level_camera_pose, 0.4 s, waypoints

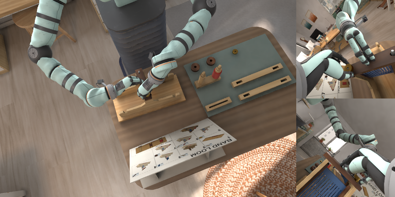R -131 891 360, 67 69 26, 64 -72 26, 0, tips 11 45 101, 19 45 106, 2 49 109. L -98 880 303, 0 100 0, 76 0 65, 11, tips 13 -23 105, 18 -57 106, 5 -37 59. Base. Camera 1117, -10 95 30, 99 10 0
R467723340567569526564428526000t500500500i500500500m500500500 L476720326500600500576500565011t500500500i500500500m500500500 B500500500

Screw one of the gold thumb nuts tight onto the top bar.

R467725340566571526566429526000t503496502i498492497m501488495 L476720325500600500577500564000t490488498i506512497
